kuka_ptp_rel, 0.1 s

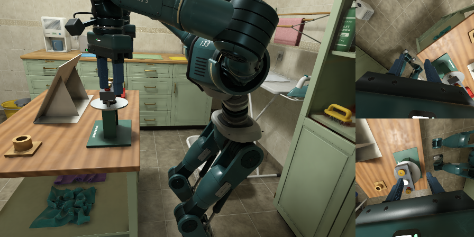R joints 127 29 -105 98 -57 91 -27, 421 -101 327, 0 0 -100, -100 -3 0, 60. L joints 131 61 -111 102 111 -100 78, 421 318 315, 1 0 -100, 62 -79 1, 52. Torso joints 380. Base. Camera 353 859 469, -17 -90 -40, -99 16 6

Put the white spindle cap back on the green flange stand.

R: PTP_REL {A1 1.37, A2 3.68, A3 0.47, A4 3.67, A5 0.49, A6 1.07, A7 0.52}
